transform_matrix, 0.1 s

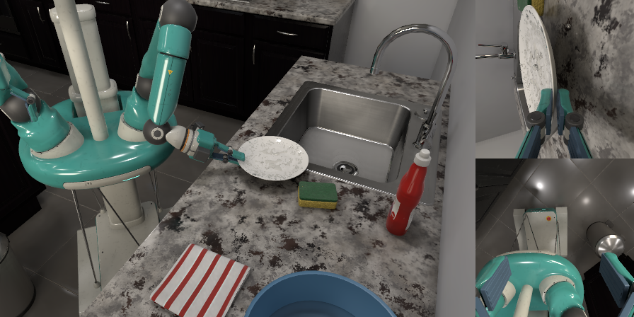R 434 -143 264, 0 0 -100, 0 -100 0, 96. L 439 364 45, 25 87 -42, -11 -41 -91, 4. Camera 1204 89 689, -74 26 -62, 33 94 0
right matrix: 1.000 0.000 -0.001 0.434 0.000 -1.000 0.001 -0.143 -0.001 -0.001 -1.000 0.264; gripper: 0.096
left matrix: 0.960 -0.113 0.255 0.439 -0.279 -0.407 0.870 0.364 0.005 -0.907 -0.422 0.045; gripper: 0.004

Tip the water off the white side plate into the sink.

right matrix: 1.000 0.000 -0.001 0.434 0.000 -1.000 0.000 -0.143 -0.001 0.000 -1.000 0.264
left matrix: 0.983 -0.082 0.166 0.422 -0.185 -0.388 0.903 0.409 -0.010 -0.918 -0.397 0.045; gripper: 0.000
